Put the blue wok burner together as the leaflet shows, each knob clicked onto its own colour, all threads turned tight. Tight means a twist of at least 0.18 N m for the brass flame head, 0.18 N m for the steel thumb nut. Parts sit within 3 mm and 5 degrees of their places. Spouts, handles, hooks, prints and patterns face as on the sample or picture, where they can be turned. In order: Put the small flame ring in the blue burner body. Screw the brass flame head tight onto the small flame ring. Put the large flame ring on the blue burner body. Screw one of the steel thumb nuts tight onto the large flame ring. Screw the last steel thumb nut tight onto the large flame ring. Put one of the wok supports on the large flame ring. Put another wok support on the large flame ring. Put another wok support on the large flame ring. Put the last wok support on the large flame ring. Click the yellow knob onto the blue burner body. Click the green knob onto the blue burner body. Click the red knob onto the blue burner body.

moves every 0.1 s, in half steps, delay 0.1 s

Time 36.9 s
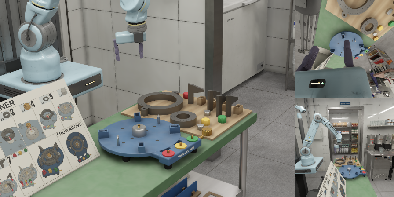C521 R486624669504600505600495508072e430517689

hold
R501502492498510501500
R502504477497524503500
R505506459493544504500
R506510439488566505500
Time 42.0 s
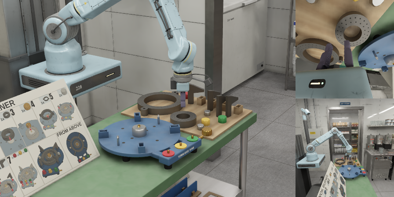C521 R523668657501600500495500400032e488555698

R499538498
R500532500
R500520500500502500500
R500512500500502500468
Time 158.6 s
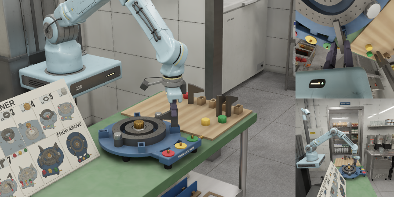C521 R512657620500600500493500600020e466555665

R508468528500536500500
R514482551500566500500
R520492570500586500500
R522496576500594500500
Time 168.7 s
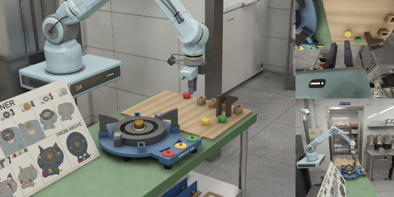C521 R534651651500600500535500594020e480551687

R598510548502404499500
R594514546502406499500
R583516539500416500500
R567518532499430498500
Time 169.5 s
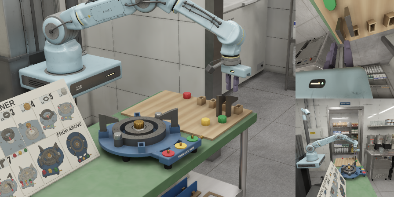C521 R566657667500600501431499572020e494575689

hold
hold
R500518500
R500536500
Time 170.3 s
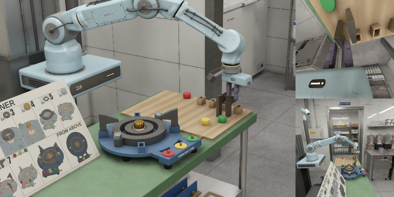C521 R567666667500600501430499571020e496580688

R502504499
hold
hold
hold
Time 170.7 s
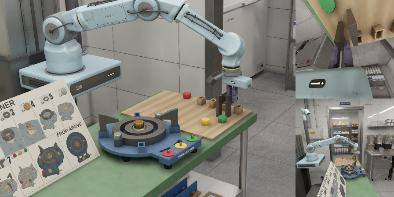C521 R567667667500600501430500571011e496581688

hold
hold
R500484500
R500464500
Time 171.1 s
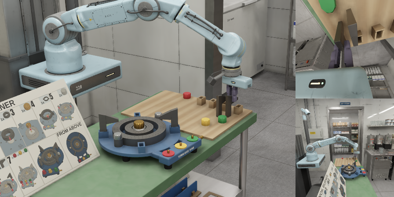C521 R567667667500600501430500571011e496581688

R502446499
R500436500
R497420500500504500500
R492404497500512500500
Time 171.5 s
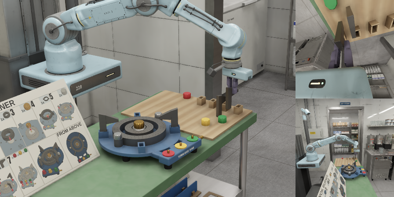C521 R567658667500600501430499571011e494576688

R475398492498536501500
R456404485498558501500
R432418479500568500500
R414438473500570500500
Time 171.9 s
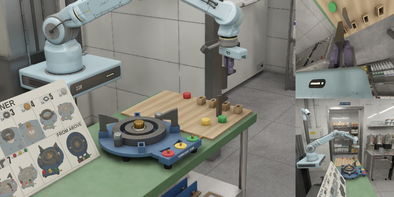C521 R562637665500600501450500587011e488561690

R400456469498570501500
R396468470498568501500
R393480467500570500500e445434515
R391486467500570500500
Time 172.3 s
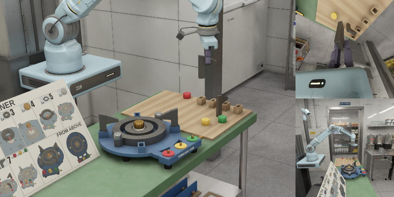C521 R542627659501600500500500600011e475542692

R393494470501568502500
R392498469500570503500
R393506467500568503500
R392512466500570500500
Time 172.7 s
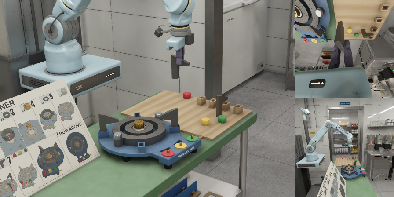C521 R518626652501600500550499587011e464531695

R395520466500570500500
R396530470501570502500
R407550474501570502500
R422568477498566501500
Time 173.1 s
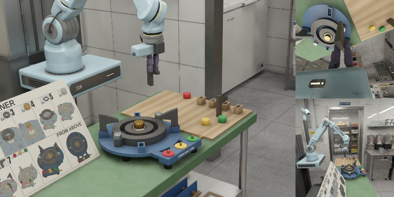C521 R496630645501600500587499550011e457527694

R449580483498556501500
R475578492500540500500
R490566498501522502500
R496546501501508502500
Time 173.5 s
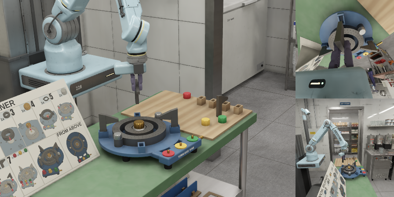C521 R484647641501600500599499510011e461532687

R498520501
R500504500
hold
hold
R500504500
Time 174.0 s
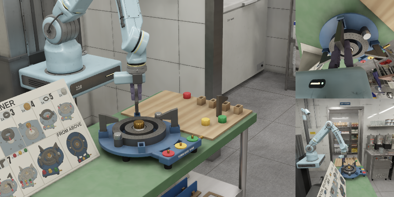C521 R483653641500600500600500507011e463536684

R500508500499500498500
R500512500
R500510500
R500514500
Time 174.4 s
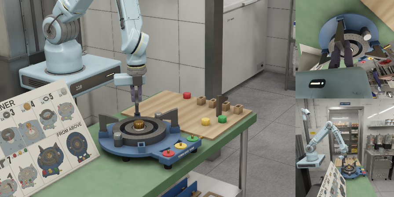C521 R483655641501600500600499507011e464537683

R500518500
R500520500498500501500
R500518500
R500512500
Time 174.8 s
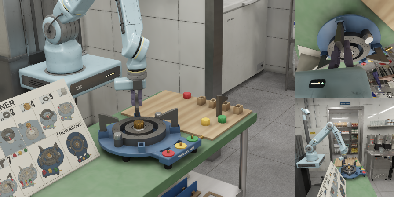C521 R484659641501600499600499507011e465539681

hold
R500500500499500498500
hold
hold
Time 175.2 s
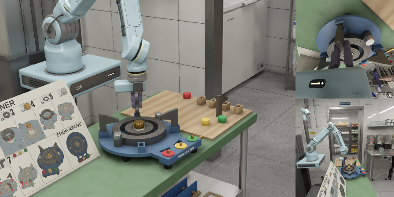C521 R483660641501600499600499507011e466540681

R500502500500500500510
R500502500500500500509
hold
hold
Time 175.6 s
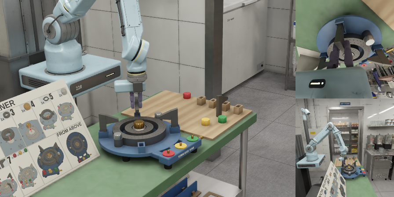C521 R483661641501600499600499507018e465540680

R500496500
R503484500
R506468500
R507458502
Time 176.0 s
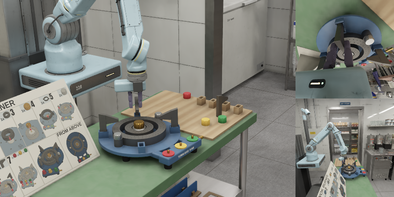C521 R484659641501600499600499507020e465539681

R513456502500504500500
R542468512500512500500
R572482520500522500500
R590494526500526500500
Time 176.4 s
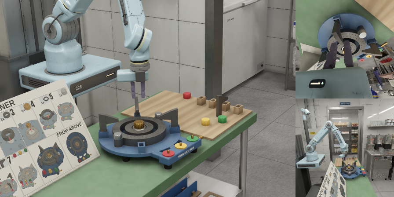C521 R488651642501600499600499502020e465536688

R597498528500528500500
R600500528501530502500
R600502528502530499500
R601502529502530499500
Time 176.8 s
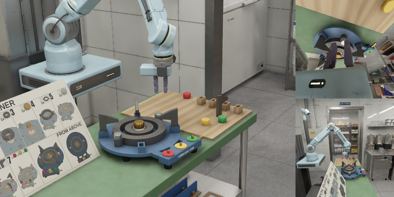C521 R508650648500600499598500481020e477541697

R597504528500528500500
R600506528500528500500
R600508528502528499500
R597510528502530499500
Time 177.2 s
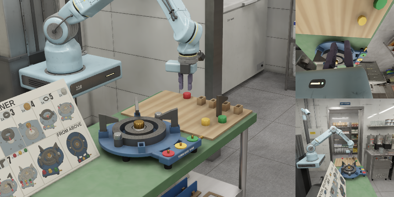C521 R530651654500600500592500460020e488551704

R596514526500528500500
R587518525500526500500
R575522523500522500500
R550522512499516498500
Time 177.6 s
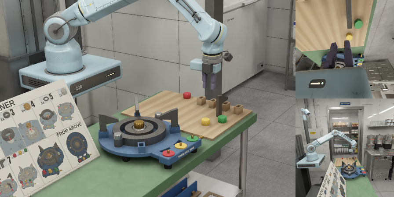C521 R550654661499600501581501442020e497565709

R529522507500510497500
R513514502502506499500
hold
hold
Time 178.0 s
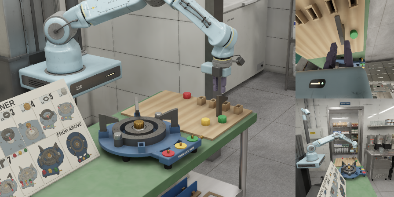C521 R558658663500600501575501434020e500573709

hold
R500516500
R500532500
R499538498
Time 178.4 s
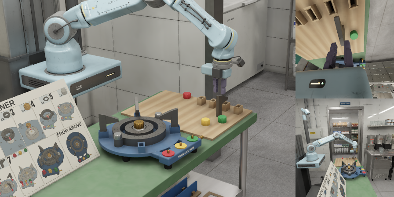C521 R558660663500600501575501434020e501574709

R499532498
R498520501
R498512501500500500480
R498504501
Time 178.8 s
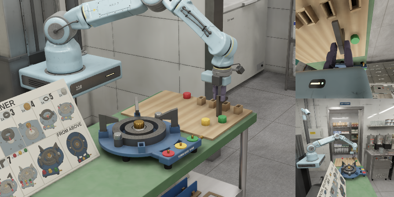C521 R558666663500600501575501434020e502578708

R498502501
R498500501
hold
hold
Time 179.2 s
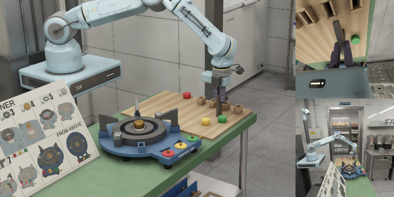C521 R557666663500600501575501434011e502578708

R500482500
R500460500
R499430498
R492410494500496500500
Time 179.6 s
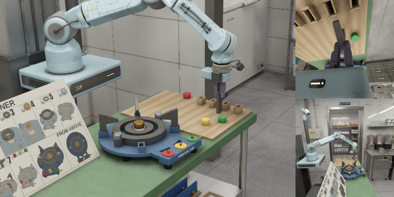C521 R557661663500600501575501434011e501575709

R480404480500490500500
R466410463500482500500
R450426445500478500500e468448478
R437442433500478500500
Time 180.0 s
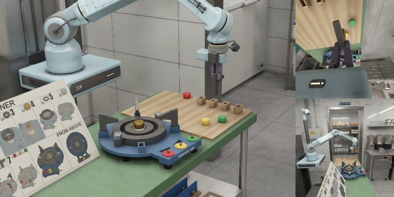C521 R552641657500600501582500442011e496563707

R431458428500480500500
R427468423500478500500
R425476422500478500500
R425482422500478500500
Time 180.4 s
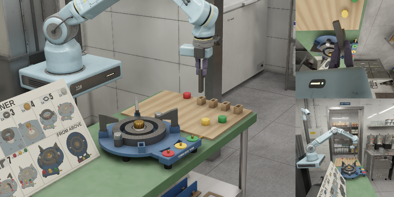C521 R537633641500600501590500456011e488554699

R425488422500480500500
R425492422500480500500
R424496420500478500500
R425498422500478500500
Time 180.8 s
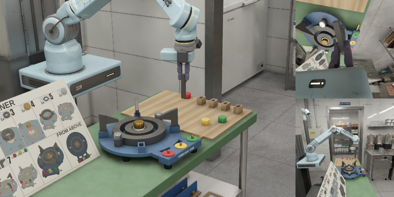C521 R521631624500600501596500471011e480550688

R425502422498480501500
R425506422498480501500
R424510420500478500500
R425516422500478500500
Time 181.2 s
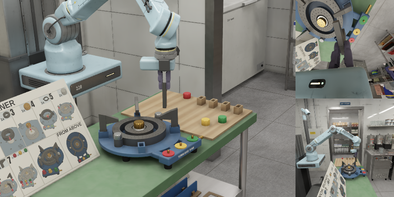C521 R505632606500600500599500487011e472550675

R429530426500478500500
R434544432499480498500
R450558451499484498500
R468566469500488500500
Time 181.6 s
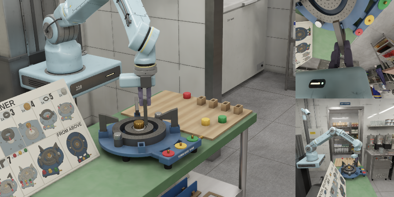C521 R490640591501600500600499503011e463556662

R488556486
R497540497
R501518502
R501506502
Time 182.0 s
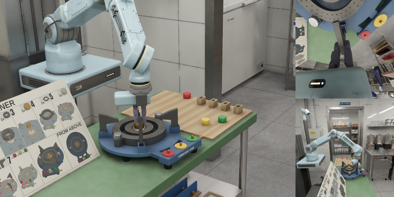C521 R487651588501600500600499507011e462563656

hold
R498498501
hold
R498502501
R500508500498498501500
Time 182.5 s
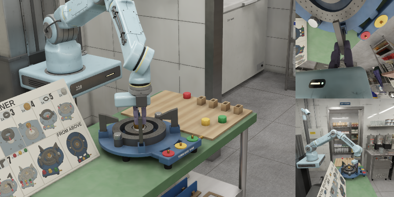C521 R487652588501600500600499506011e462563656

R500512500
R500510500500500500500
R498512501
R500518500503500500500
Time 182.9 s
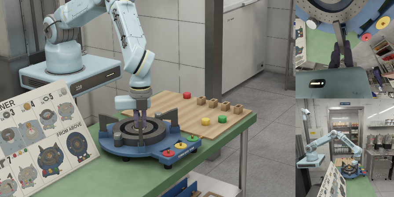C521 R487655588500600499600500507011e463564656

R500520500
R498520501
R498510501
hold
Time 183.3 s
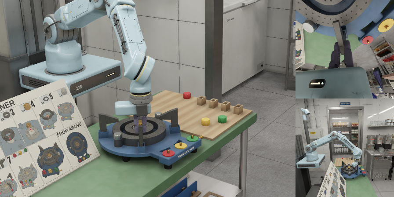C521 R487659588500600500600500507011e463567654

hold
R498502501500500500510
R498502501500500500509
hold
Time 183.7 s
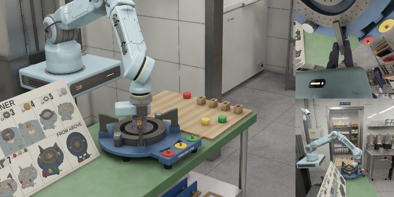C521 R487659588500600500600500507019e463567654

R500500500
R503490500
R506476500
R506460500
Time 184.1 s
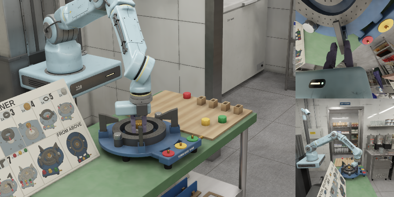C521 R488658588500600500600500507020e463567654

R505450503
R520452520500508497500
R545464546502522493500
R566480565502538487500e531468552
